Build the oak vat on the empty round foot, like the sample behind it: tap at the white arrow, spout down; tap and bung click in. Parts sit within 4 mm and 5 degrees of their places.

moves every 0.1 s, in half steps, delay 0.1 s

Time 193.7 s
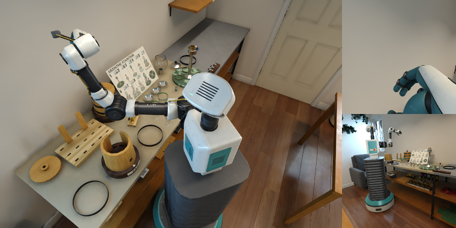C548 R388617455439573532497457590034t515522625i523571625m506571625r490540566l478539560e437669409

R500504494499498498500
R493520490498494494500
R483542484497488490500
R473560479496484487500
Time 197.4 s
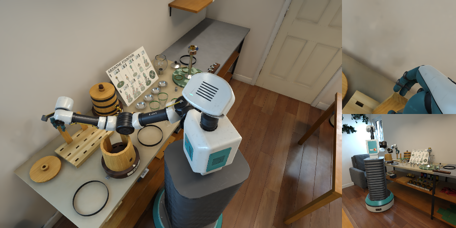C548 R344726422498599484415507552034t515522625i523571625m506571625r490540566l478539560e443700410

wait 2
Rt501509500i498493500m498492500
Rt501513500i498489500m498487500
Ri498488500
hold
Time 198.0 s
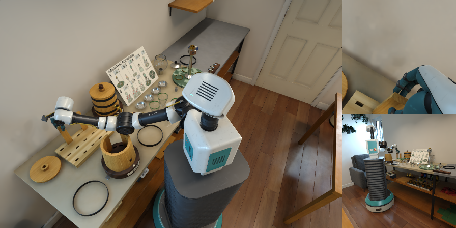C548 R344726422498599484415507552020t516529625i522565626m504564625r490540566l478539560e443700410

Rt500503500
Rt500505499i500497499m500497500
Rt500507498i500496498m500496499
Rt500509497i500495498
Rt500510496i500495498m500496498
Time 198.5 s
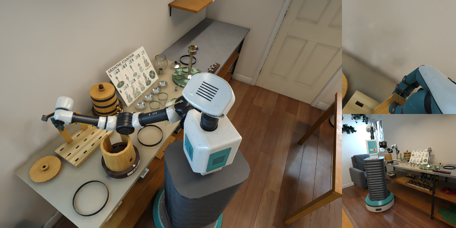C548 R344726422498599484415507552010t516534625i521559625m504558626r490540566l478539560e443700410

Rt500511496i500494498
Rt500512496i499493498m500496497
hold
R504492499
R504476499
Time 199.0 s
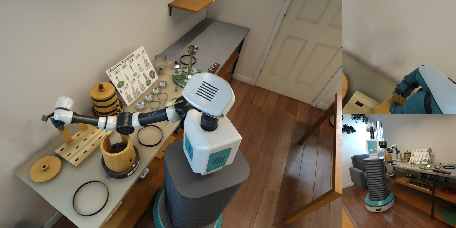C548 R344726422498599484415507552009t516534624i521559625m504559625r490540566l478539560e443700410

R504458499
R504442499500496500500
R510438499500490500500
R527438498500472500500
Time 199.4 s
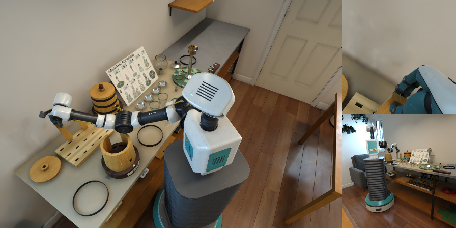C548 R344718422498599484414507551009t516534624i521559625m504559625r490540566l478539560e442697410

R545450497500456500500
R560464499500446500500
R570480498498442501500
R576492496498440501500
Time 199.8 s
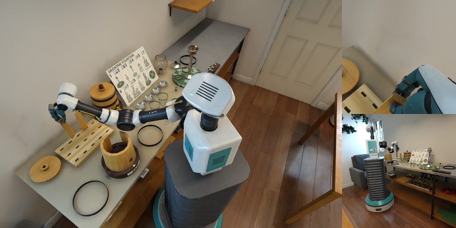C548 R353709422503599484403506522009t516534624i521559625m504559625r490540566l478539560e443700417

R576496496499442498500
R576496496499442498500
R578496495500440500500
R578498495500440500500
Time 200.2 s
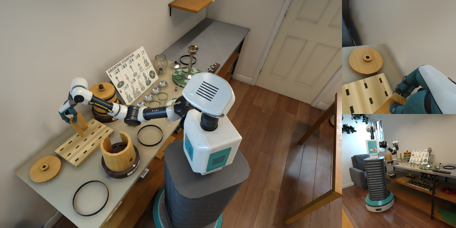C548 R368709422509599487402506482009t516534624i521559625m504559625r490540566l478539560e450708431

R578498495499442498500
R578496495498442499500
R578496495498442499500
R579496497499442498500
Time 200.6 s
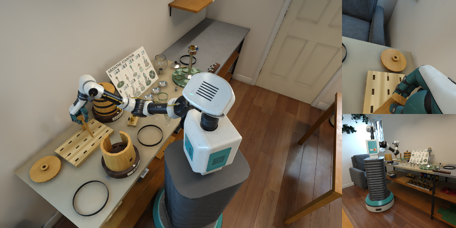C548 R386709421514599492420506440009t516534624i521559625m504559625r490540566l478539560e460708451

R578496495499442498500
R578496495498442499500
R578498495498440499500
R580498497498440499500
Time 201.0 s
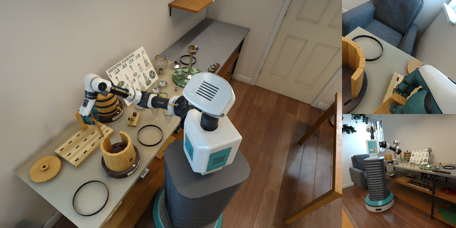C548 R401709421516599499451507413009t516534624i521559625m504559625r490540566l478539560e467703463

R580496497499442498500
R579496497499442498500
R576496496499444498500
R573496493498446499500
